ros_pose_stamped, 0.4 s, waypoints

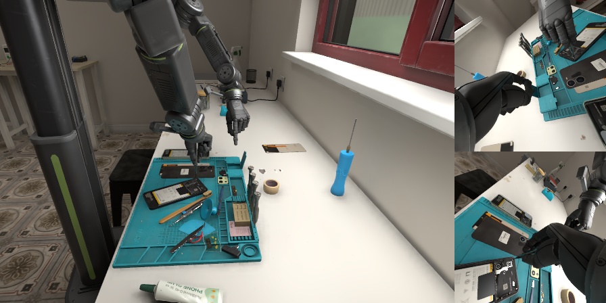R 278 -228 828, 1 1 -100, 44 90 2, 2, tips 12 32 105, 20 46 105, 5 47 105, -8 35 52, -18 33 47. L 421 -119 842, -6 0 -100, -13 99 1, 0, tips 28 -65 79, 24 -89 104, 5 -33 54, -8 -32 49, -18 -31 46. Base. Camera 189 -866 1180, 25 86 -45, 96 -26 2
right_pose: {position: {x: 0.2776, y: -0.2277, z: 0.8276}, orientation: {x: 0.228, y: 0.974, z: 0.007, w: 0.002}}
right_gripper: {position: 0.0025}
right_thumb: {thumb_x: 0.0120, thumb_y: 0.0316, thumb_z: 0.1045}
right_index: {index_x: 0.0200, index_y: 0.0463, index_z: 0.1050}
right_middle: {middle_x: 0.0050, middle_y: 0.0471, middle_z: 0.1054}
right_ring: {ring_x: -0.0084, ring_y: 0.0346, ring_z: 0.0521}
right_little: {little_x: -0.0183, little_y: 0.0333, little_z: 0.0468}
left_pose: {position: {x: 0.4208, y: -0.1195, z: 0.8420}, orientation: {x: 0.063, y: -0.998, z: -0.003, w: 0.028}}
left_gripper: {position: 0.0000}
left_thumb: {thumb_x: 0.0277, thumb_y: -0.0652, thumb_z: 0.0791}
left_index: {index_x: 0.0236, index_y: -0.0891, index_z: 0.1042}
left_middle: {middle_x: 0.0046, middle_y: -0.0334, middle_z: 0.0537}
left_ring: {ring_x: -0.0079, ring_y: -0.0317, ring_z: 0.0494}
left_little: {little_x: -0.0182, little_y: -0.0313, little_z: 0.0462}
base: {forward: 0.0000, left: 0.0000, turn_left: 0.000}

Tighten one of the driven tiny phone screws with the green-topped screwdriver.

right_pose: {position: {x: 0.2758, y: -0.2269, z: 0.8276}, orientation: {x: 0.430, y: 0.903, z: 0.008, w: 0.006}}
right_gripper: {position: 0.0000}
right_thumb: {thumb_x: 0.0128, thumb_y: 0.0356, thumb_z: 0.1035}
right_index: {index_x: 0.0198, index_y: 0.0439, index_z: 0.1045}
right_middle: {middle_x: 0.0049, middle_y: 0.0459, middle_z: 0.1052}
right_ring: {ring_x: -0.0084, ring_y: 0.0347, ring_z: 0.0520}
right_little: {little_x: -0.0181, little_y: 0.0333, little_z: 0.0467}
left_pose: {position: {x: 0.4209, y: -0.1196, z: 0.8420}, orientation: {x: 0.063, y: -0.998, z: -0.003, w: 0.028}}
left_thumb: {thumb_x: 0.0277, thumb_y: -0.0653, thumb_z: 0.0789}
left_index: {index_x: 0.0240, index_y: -0.0923, index_z: 0.1023}
left_middle: {middle_x: 0.0046, middle_y: -0.0334, middle_z: 0.0536}
left_ring: {ring_x: -0.0079, ring_y: -0.0318, ring_z: 0.0493}
left_little: {little_x: -0.0181, little_y: -0.0313, little_z: 0.0461}
